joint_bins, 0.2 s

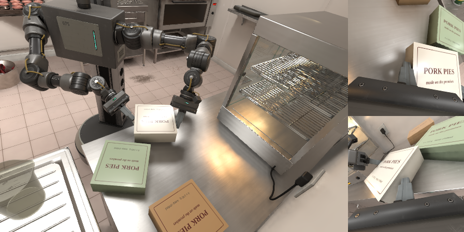R joints 61 -20 -78 78 -17 -38 -94, 463 384 956, 39 86 -33, 81 -49 -33, 0. L joints 64 97 -58 110 -58 3 -62, 460 584 966, 58 -12 -80, 13 -96 24, 0. Torso joints 664. Camera 1017 578 1536, -73 -2 -68, -16 98 14

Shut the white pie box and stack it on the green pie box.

128 128 128 128 128 128 128 0 128 128 128 128 128 128 128 0 128
